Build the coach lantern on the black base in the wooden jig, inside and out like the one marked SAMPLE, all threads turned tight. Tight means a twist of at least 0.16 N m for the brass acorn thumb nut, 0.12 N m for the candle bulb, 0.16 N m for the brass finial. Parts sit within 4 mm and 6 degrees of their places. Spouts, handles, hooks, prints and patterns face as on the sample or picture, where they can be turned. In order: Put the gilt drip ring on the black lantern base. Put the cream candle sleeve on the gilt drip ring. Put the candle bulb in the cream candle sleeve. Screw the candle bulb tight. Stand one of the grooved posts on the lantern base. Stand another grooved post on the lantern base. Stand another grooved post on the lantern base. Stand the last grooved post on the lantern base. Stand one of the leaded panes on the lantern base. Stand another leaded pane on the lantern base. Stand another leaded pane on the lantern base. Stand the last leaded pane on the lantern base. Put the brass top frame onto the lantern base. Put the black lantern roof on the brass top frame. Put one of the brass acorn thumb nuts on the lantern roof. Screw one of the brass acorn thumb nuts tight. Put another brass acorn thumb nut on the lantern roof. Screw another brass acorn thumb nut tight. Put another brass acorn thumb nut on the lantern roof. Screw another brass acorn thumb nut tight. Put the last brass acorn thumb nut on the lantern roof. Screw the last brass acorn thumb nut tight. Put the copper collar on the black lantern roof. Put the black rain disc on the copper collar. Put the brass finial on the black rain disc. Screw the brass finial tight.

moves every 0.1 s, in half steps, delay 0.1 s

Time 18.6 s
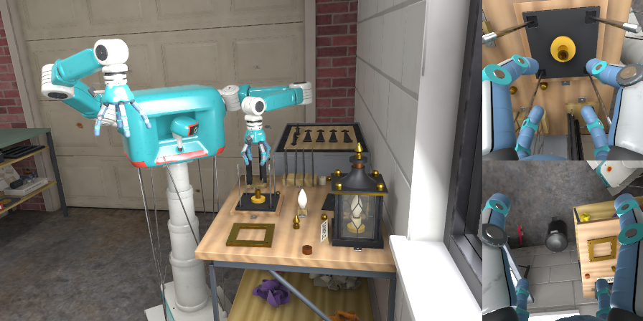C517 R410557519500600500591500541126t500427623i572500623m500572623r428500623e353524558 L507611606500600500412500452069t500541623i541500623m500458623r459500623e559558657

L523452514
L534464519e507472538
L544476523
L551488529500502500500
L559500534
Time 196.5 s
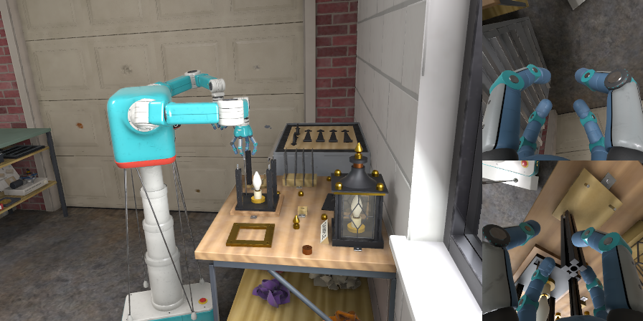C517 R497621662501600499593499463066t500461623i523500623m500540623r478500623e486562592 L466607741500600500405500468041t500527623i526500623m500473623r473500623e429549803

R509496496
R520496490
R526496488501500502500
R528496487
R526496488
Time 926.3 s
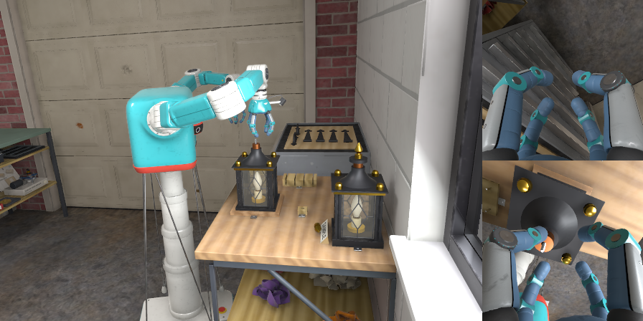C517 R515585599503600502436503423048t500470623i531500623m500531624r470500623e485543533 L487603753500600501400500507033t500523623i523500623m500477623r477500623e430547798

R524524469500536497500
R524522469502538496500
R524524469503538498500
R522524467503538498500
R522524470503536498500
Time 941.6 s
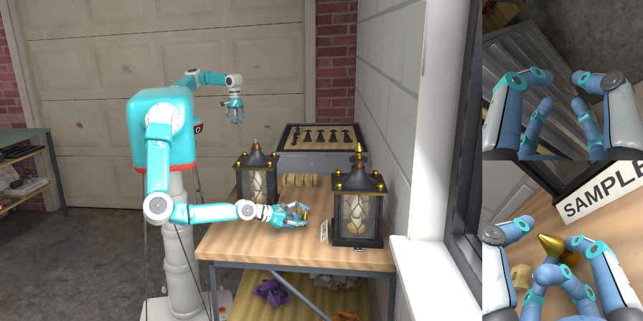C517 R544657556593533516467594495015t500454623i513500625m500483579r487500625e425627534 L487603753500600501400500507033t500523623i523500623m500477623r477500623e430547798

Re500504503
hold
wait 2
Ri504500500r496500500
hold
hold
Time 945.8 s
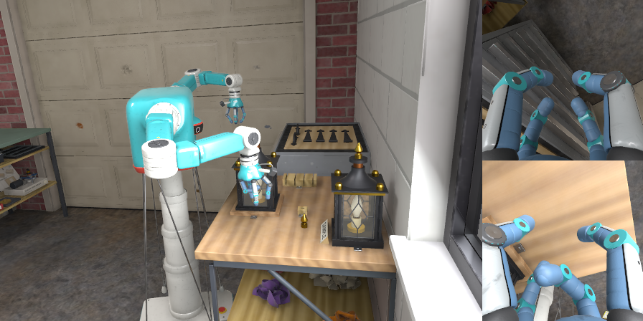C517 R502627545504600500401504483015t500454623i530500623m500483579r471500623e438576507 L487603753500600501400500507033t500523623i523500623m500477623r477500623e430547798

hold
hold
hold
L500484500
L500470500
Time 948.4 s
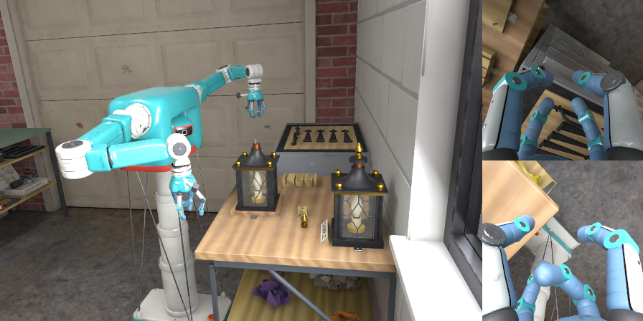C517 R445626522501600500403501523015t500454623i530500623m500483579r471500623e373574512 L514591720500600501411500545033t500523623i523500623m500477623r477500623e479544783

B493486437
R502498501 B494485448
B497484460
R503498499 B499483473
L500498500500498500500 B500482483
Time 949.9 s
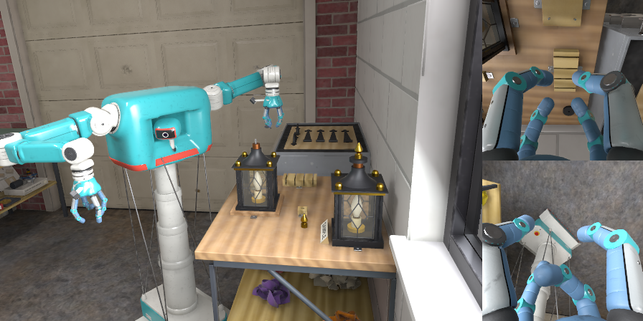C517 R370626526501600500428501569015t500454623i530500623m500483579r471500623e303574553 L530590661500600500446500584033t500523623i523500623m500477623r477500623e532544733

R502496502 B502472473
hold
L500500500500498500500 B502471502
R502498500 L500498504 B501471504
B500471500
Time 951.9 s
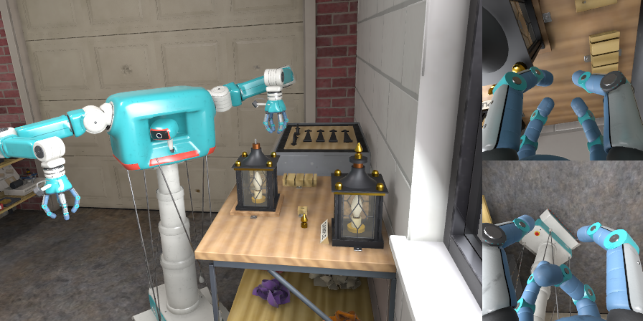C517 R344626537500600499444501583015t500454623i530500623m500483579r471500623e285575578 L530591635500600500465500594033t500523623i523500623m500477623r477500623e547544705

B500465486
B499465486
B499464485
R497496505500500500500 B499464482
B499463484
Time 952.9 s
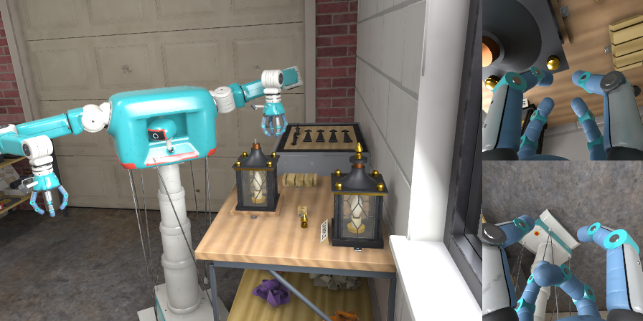C517 R332626545500600500454500589015t500454623i530500623m500483579r471500623e277575593 L527591621500600500476500597033t500523623i523500623m500477623r477500623e552544689

B499461494
B499461496
hold
hold
B498460499
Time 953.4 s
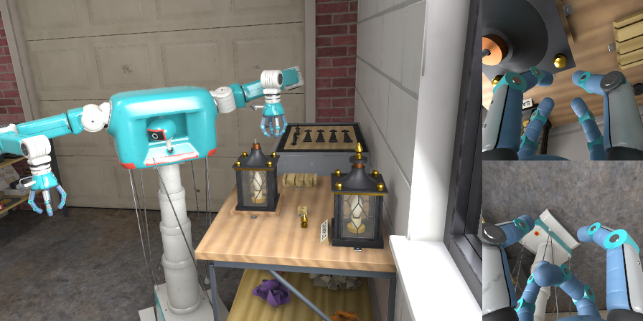C517 R330626546500600500456501590015t500454623i530500623m500483579r471500623e276575595 L526591618501600500478500598033t500523623i523500623m500477623r477500623e553544685

B498460498
B498460496
B498460494
B498460492
B499460491
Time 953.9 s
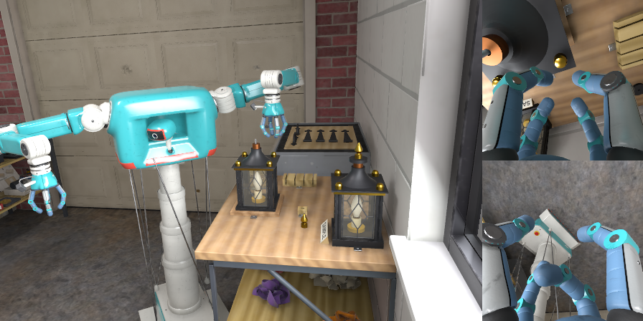C517 R329626547500600500456500590015t500454623i530500623m500483579r471500623e276575596 L526591618500600500478500598033t500523623i523500623m500477623r477500623e553544685

B499459491
B498459497
B498458497
B498459491
B498458491
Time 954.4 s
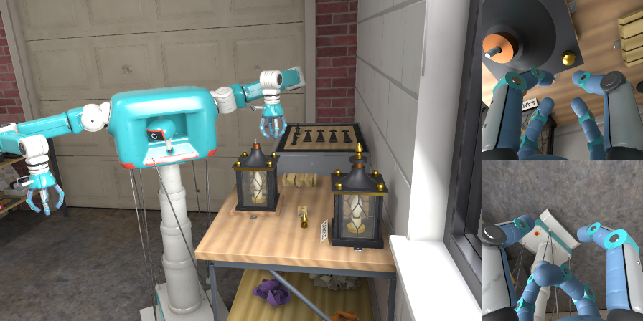C517 R326626549500600500459500591015t500454623i530500623m500483579r471500623e274575600 L525591614500600500481500598033t500523623i523500623m500477623r477500623e554544680

B498458490
B498458489
B498457491
B498457494
B498457494
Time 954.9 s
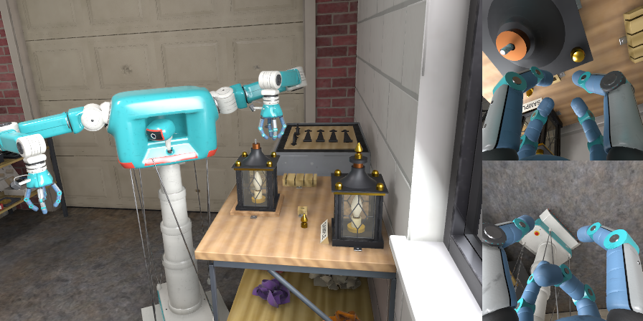C517 R323627552500600500462500593015t500454623i530500623m500483579r471500623e273575604 L524591610500600500485500599033t500523623i523500623m500477623r477500623e555544676

B498456495
B498456496
hold
B498456499
hold
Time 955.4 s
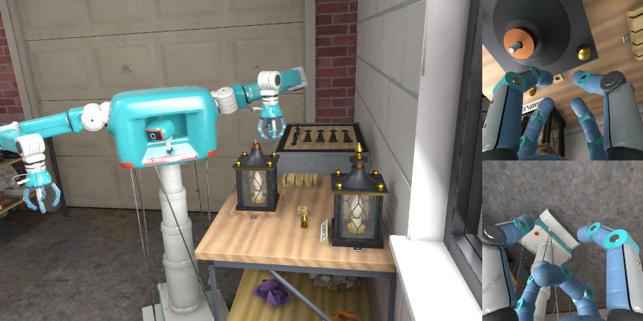C517 R321626553500600500464500593015t500454623i530500623m500483579r471500623e272575607 L523591609501600500486500599033t500523623i523500623m500477623r477500623e556544673

hold
B500500500 E502500
E516500
E540499
R497498504 L499498498 E570498
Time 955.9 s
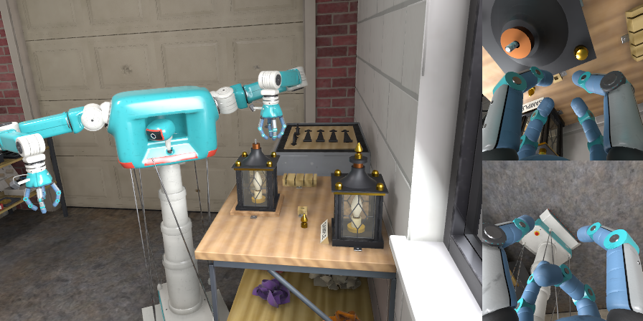C517 R322626552500600500463500593015t500454623i530500623m500483579r471500623e272575605 L524591609501600500486500599033t500523623i523500623m500477623r477500623e556544673

L497496503 E600497
R499496503 E626497
R503498497 L500498502 E647496
E660496
E667496
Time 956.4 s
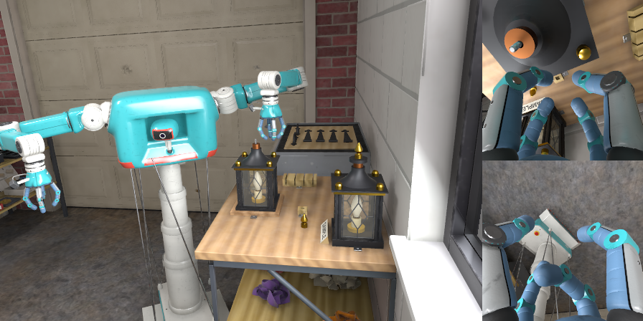C517 R321626553500600500464501593015t500454623i530500623m500483579r471500623e272574606 L523591608501600500486500599033t500523623i523500623m500477623r477500623e556544673

E666496
E657496
E641496
E618497
E590498
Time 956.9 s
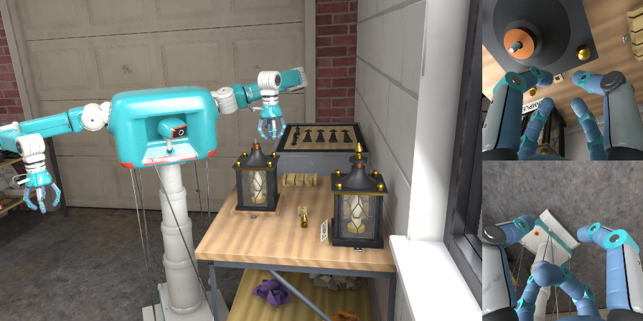C517 R321626553500600500464500593015t500454623i530500623m500483579r471500623e272575607 L523591609501600500486500599033t500523623i523500623m500477623r477500623e556544673

E558499
L501498502
hold
hold
hold
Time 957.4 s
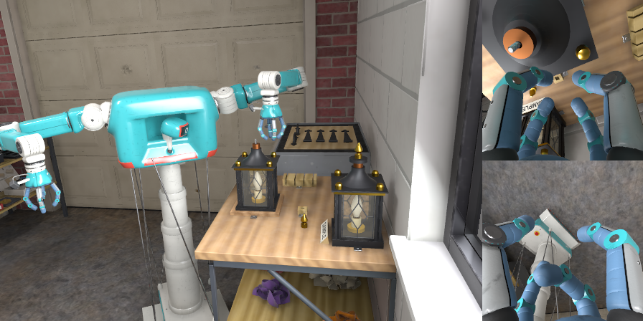C517 R321627553500600500464500593015t500454623i530500623m500483579r471500623e272575607 L524591609501600500486500599033t500523623i523500623m500477623r477500623e556544673

hold
hold
L502498501500498500500t500501500i501500500m500499500r499500500
L513506509500492500500t500509500i510500500m500491500r491500500
L529516518500484500500t500518500i518500500m500482500r483500500
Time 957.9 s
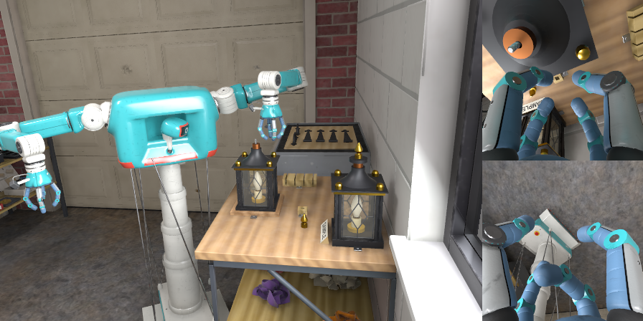C517 R321627553500600500464500593015t500454623i530500623m500483579r471500623e272575607 L524591609501600500486500599033t500523623i523500623m500477623r477500623e556544673

L551528530500476500500i517500500m500483500r483500500
L569538540500472500500
L579544547500470500500
L582548548500470500500
L584548548499468498500t500501500
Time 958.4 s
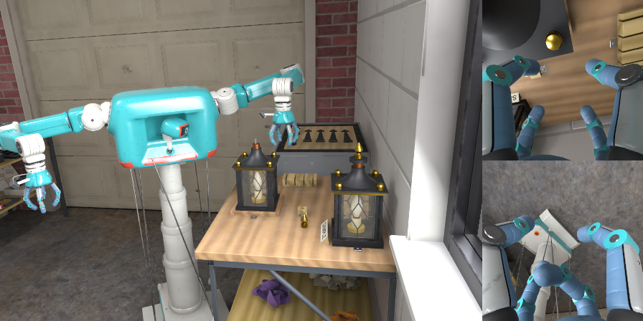C517 R321626553500600500464500593015t500454623i530500623m500483579r471500623e272575607 L538599617500600500465500594068t500541623i540500623m500459623r459500623e554541687

L585546547499468498500
L584546548500470500500
L583548546500470500500
L583548546499470498500
L584546548499470498500
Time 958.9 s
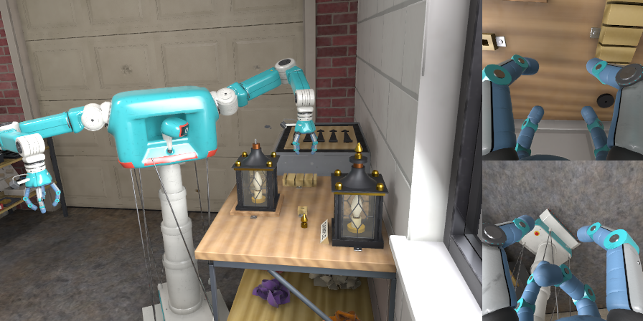C517 R321626553500600500464501593015t500454623i530500623m500483579r471500623e272575607 L561613629500600500439500579070t500542623i541500623m500458623r458500623e550537697

L584546548500470500500
L584548548500468500500
L581550546500470500500
L581550546500470500500
L581550546499470498500
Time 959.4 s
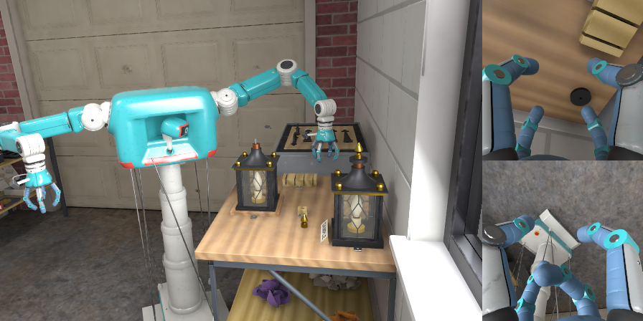C517 R321626553500600500464501593015t500454623i530500623m500483579r471500623e272575607 L584627642500600500419500559070t500542623i541500623m500458623r458500623e551539697

L580552544499470498500
L573556540500468500500
L566558536500468500500
L553554530499470498500
L539550524499472498500
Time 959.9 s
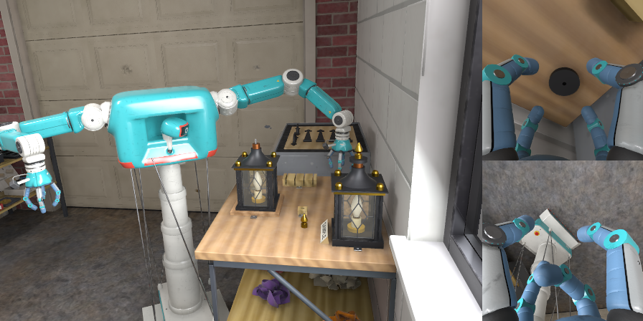C517 R321626553500600500464501593015t500454623i530500623m500483579r471500623e272575607 L604642653499600500406499533070t500542623i541500623m500458623r458500623e555551691

L524542516499474498500e508534479
L512532507500480500500
L506516500500490500500
hold
L499498502
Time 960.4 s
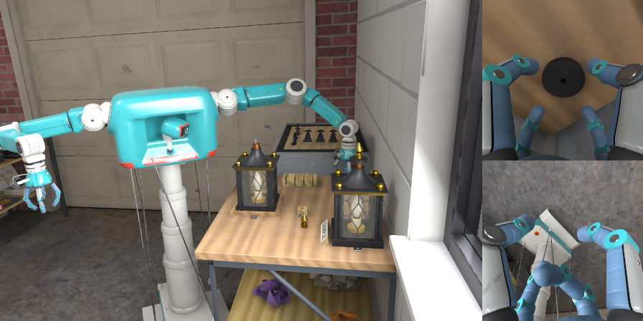C517 R321627553500600500464500593015t500454623i530500623m500483579r471500623e272575607 L610653656499600500401500514070t500542623i541500623m500458623r458500623e557560686

hold
hold
L500508500
L499518502
L499522502
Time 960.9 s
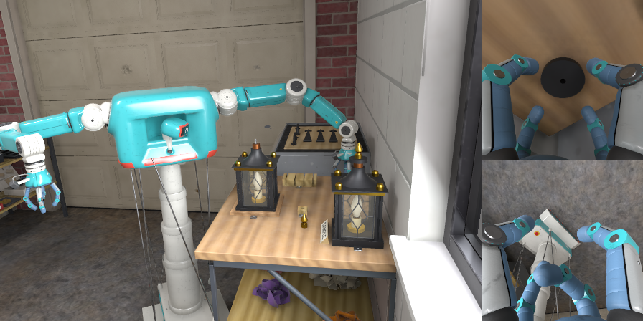C517 R321626553500600500464500593015t500454623i530500623m500483579r471500623e272575607 L610653656500600500401500514070t500542623i541500623m500458623r458500623e557560686

L501520502
L500518500
L498512501
L498506501
hold
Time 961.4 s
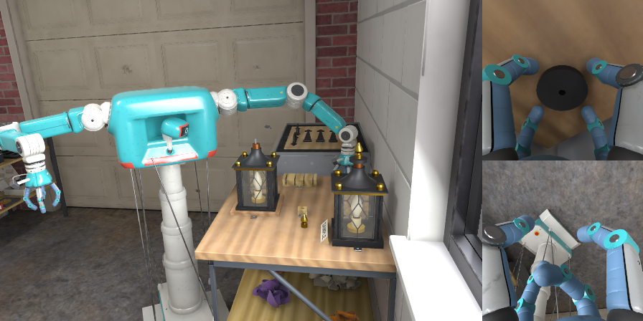C517 R321626553500600500464500593015t500454623i530500623m500483579r471500623e272575607 L610659656500600500401500514070t500542623i541500623m500458623r458500623e558564685

hold
hold
Lt500495500i495500500m500505500r505500500
hold
Lt500495500m500505500
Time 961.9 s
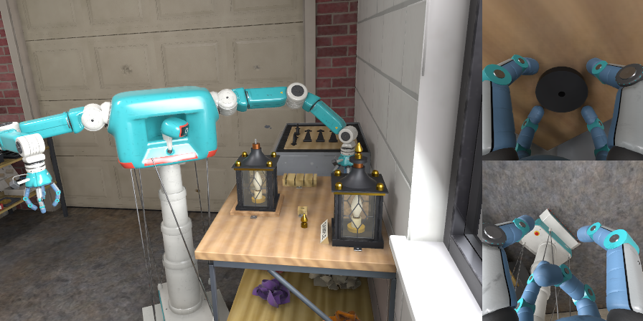C517 R321626553500600500464500593015t500454623i530500623m500483579r471500623e272575607 L610659656500600500401500514069t500541623i541500623m500459623r459500623e558564685

Lt500495500i495500500m500505500r505500500
Lt500494500i495500500m500505500r505500500
Lt500494500i495500500m500505500r505500500
Lt500494500i495500500m500505500r505500500
Lt500494500i496500500m500505500r505500500
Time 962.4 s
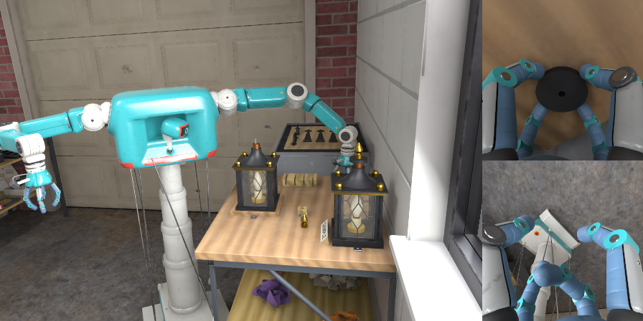C517 R321626553500600500464500593015t500454623i530500623m500483579r471500623e272575607 L610659656500600500401500514052t500532623i533500623m500466623r466500623e558564685

Lt500500499i498500500m500500499r505500500
Lt500495498i494500498m500507498r506500498
Lt500488496i484500495m500517495r515500495
Lt500482493i476500490m500525490r523500490
L500488500t500481493i475500490m500526490r524500490
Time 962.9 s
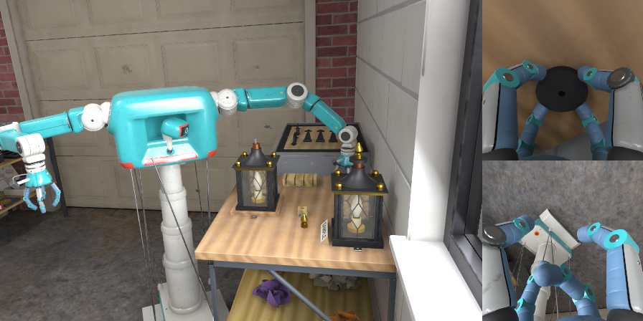C517 R321626553500600500464500593015t500454623i530500623m500483579r471500623e272575607 L610659656500600500401500514048t500530623i531500623m500468623r469500623e558564685

L498470501500498500500
L491450497m500525490
L481438491500496500500
L468434485500494500500
L454440479500494500500
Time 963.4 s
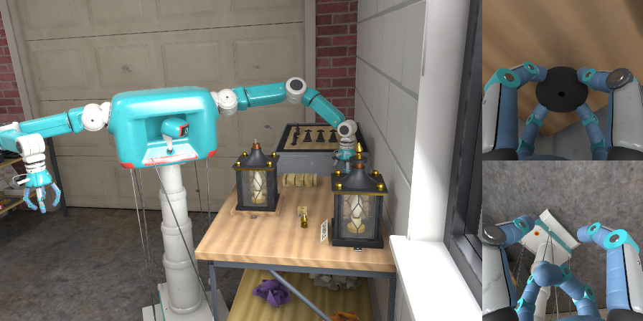C517 R321626553500600500464500593015t500454623i530500623m500483579r471500623e272575607 L608650655500600500401500512046t500529623i530500622m500469623r470500622e557557688

L439444471500496500500
L426442464500496500500
L419440462500494500500
L417440461500494500500
L417442461500494500500
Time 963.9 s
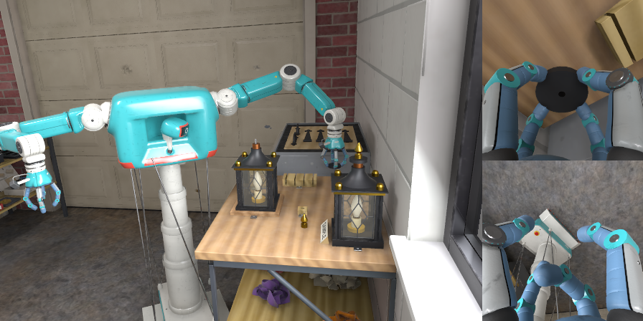C517 R321626553500600500464500593015t500454623i530500623m500483579r471500623e272575606 L591635647501600500400501507046t500529623i530500622m500469623r470500622e552543695

L416442459
L416442459499496502500
L416440459499494502500
L417440461500494500500
L416440459500494500500
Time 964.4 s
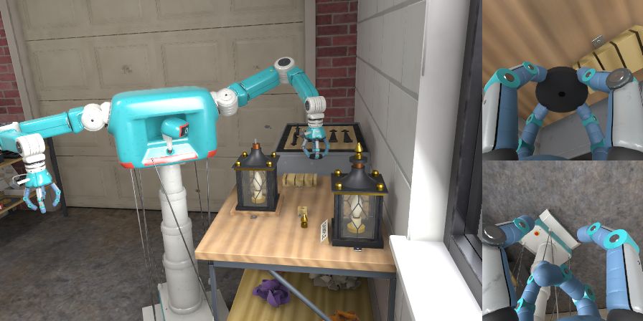C517 R321626553500600500464500593015t500454623i530500623m500483579r471500623e272575606 L569619636500600500400500503046t500529623i530500622m500469623r470500622e548536700

L418442458501494502500
L419442460501494502500
L419442460
L416442459498496501500
L416442459498494501500
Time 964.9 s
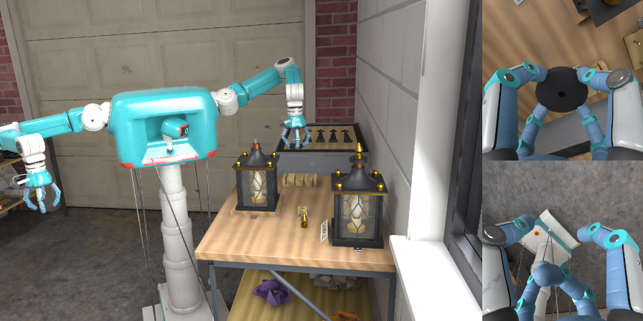C517 R321626553500600500464500593015t500454623i530500623m500483579r471500623e272575607 L547604625500600500400500498046t500529623i530500622m500469623r470500622e549536697

L416442459500494500500e522518441
L416444459501494502500e521520427
L416444457501494502500e518518415
L419452462501494502500e512520409
L424460463500496500500e505514408
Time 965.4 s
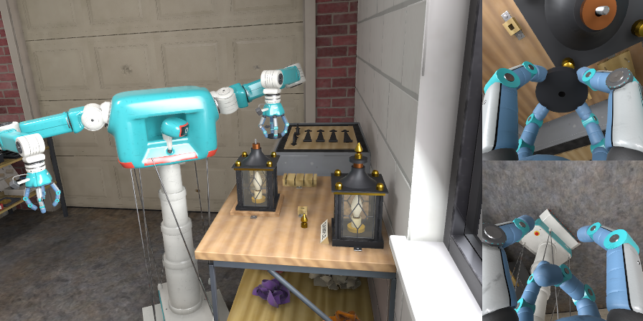C517 R321627553500600500464501593015t500454623i530500623m500483579r471500623e272575607 L524589614500600500400500493046t500529623i530500622m500469623r470500622e555542680

L434474468500496500500
L448490474500494500500
L464504484498494501500
L479516492498496501500
L491516499
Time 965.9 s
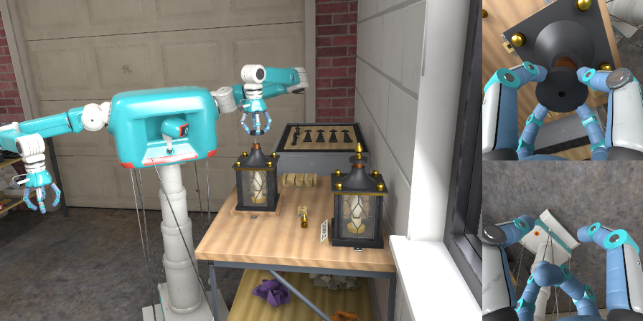C517 R321627553500600500464500593015t500454623i530500623m500483579r471500623e272575607 L508584606500600500401500488046t500529623i530500622m500469623r470500622e555544660

L498508501
hold
hold
L501502504
L502508506
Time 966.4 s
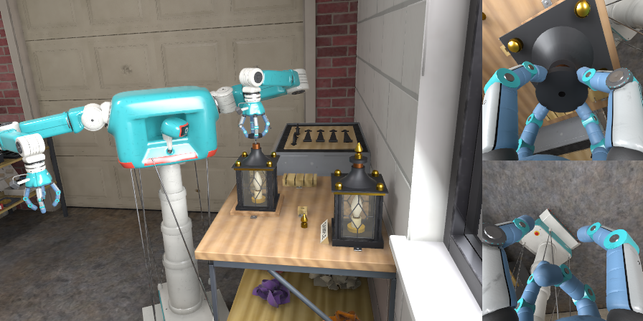C517 R321626553500600500464500593015t500454623i530500623m500483579r471500623e272575607 L507587606500600500401500488046t500529623i530500622m500469623r470500622e555546659

L502510506
L501508504
L501508502
L500508500
L498506501
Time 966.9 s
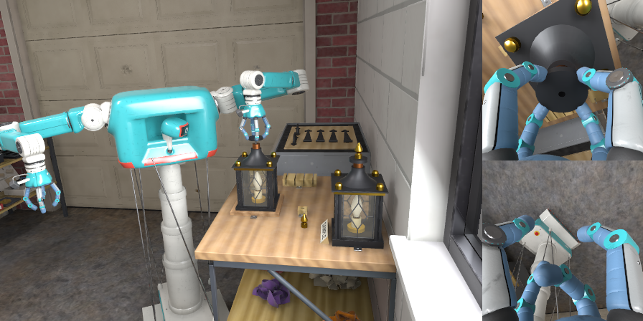C517 R321626553500600500464500593015t500454623i530500623m500483579r471500623e272575607 L507589607500600500401500488046t500529623i530500622m500469623r470500622e555546660

hold
hold
hold
L501504502
L501510502
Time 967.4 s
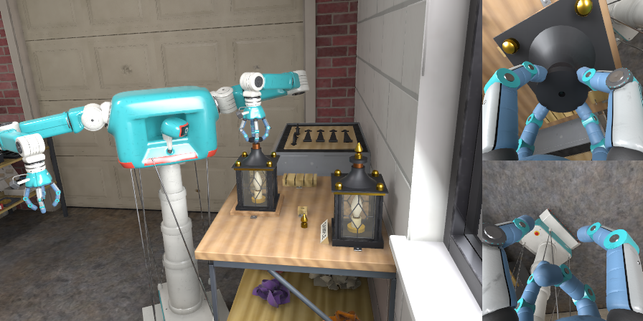C517 R321626553500600500464500593015t500454623i530500623m500483579r471500623e272575607 L507591607500600500401500488046t500529623i530500622m500469623r470500622e555547660

L500512500
L500510500
hold
hold
hold
